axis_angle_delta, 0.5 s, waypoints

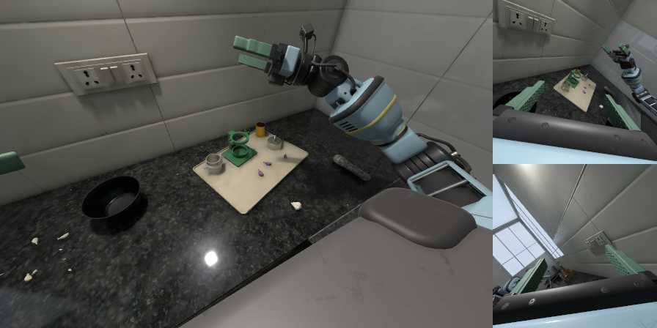R 583 -238 418, 57 79 21, 78 -44 -44, 110. L 456 181 365, 56 -78 -30, -74 -62 24, 110. Base. Head -27 45. Camera 168 -37 514, 63 -32 -71, -46 -89 0

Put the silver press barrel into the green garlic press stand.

right position: 3.1 9.0 -15.3; rotation: -0.80 0.59 0.09 34.0
left position: 0.0 0.0 0.0; rotation: -0.34 -0.78 -0.52 0.1
